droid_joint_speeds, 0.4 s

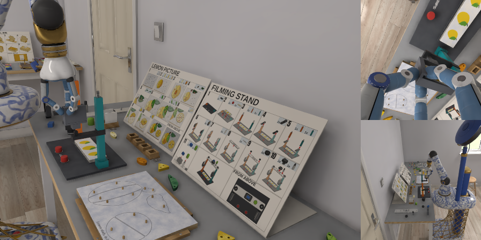R joints 36 29 -41 107 30 53 -91, 241 -407 213, 8 0 -100, 100 -1 8, 10, tips 0 -11 145, 12 7 146, -12 7 145. Torso joints 589. Base. Camera 79 -1246 476, 51 79 -33, 85 -53 4

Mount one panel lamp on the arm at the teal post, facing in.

[0.03, 0.02, 0.02, 0.02, 0.05, -0.01, 0.02, 1.00, 0.000, 0.000, 0.000, 0.000, 0.000, 0.000, 0.000, 0.000, 0.000, 0.000, 0.000, 0.000, 0.000]
